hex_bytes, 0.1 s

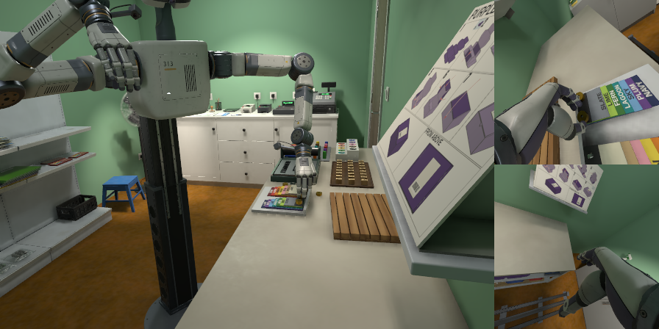R -282 35 774, 0 100 0, 64 0 -77, 96, tips 15 -12 123, 21 106 124, 4 106 125, -13 107 122, -28 104 102. L 188 494 1200, -1 100 -1, 5 1 100, 30, tips 15 -24 124, 24 -69 125, 7 -69 125, -10 -40 66, -21 -39 60. Base. Camera 559, -1 29 96, 100 5 0

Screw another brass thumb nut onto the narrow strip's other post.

8008008008008008000008008008008008008008008008008008008008008008008008008008028096FBB10800800800800800800800800800800800800800800800800800800
